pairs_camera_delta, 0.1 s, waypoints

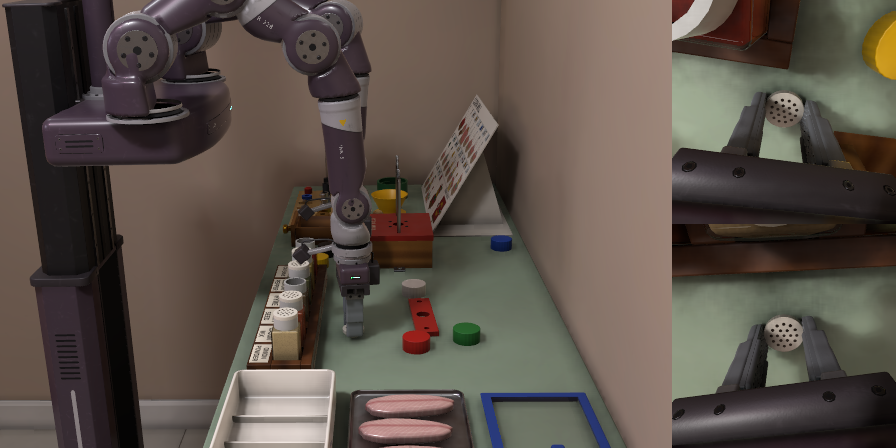R 31 177 1502, 2 95 31, -10 -31 95, 37. L 28 97 1752, 2 95 30, 8 -31 95, 37. Base. Camera 649, -3 -95 -31

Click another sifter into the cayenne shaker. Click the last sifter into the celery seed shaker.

R: position x=-1 y=-29 z=-9 rotation rx=-0.2 ry=-0.1 rz=+0.2 grip=-10 | L: position x=-1 y=-29 z=-9 rotation rx=-0.1 ry=+0.0 rz=-0.1 grip=-10 | base forward=-1 left=-1 turn_left=+0.0
